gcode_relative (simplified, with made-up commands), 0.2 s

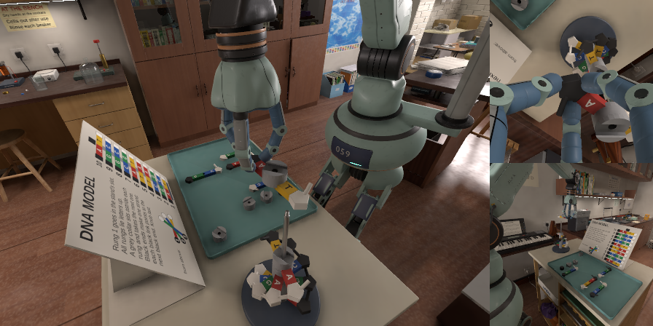R 552 62 304, 0 6 -100, -10 99 6, 19, tips 0 -18 146, 16 9 147, -14 8 146. Base. Camera 754 290 520, -51 -62 -60, -75 66 -5

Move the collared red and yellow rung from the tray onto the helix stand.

G91 G1 X15.1 Y23.8 Z-3.1 A0.1 B-0.3 C11.3 S3.9
